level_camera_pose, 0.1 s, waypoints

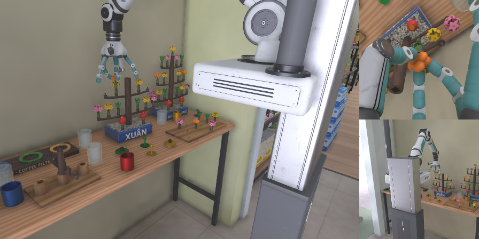R -268 194 1021, 1 100 0, -70 0 72, 21, tips 0 -18 143, 90 -29 145, 11 16 144, -11 16 144, -89 -29 145. Base. Camera 500, 2 34 94, 100 -5 0
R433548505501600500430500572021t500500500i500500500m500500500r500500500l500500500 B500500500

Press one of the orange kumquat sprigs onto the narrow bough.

R426550506500600500430500572007t500525483i499500500m487481484r514479484 B500501500
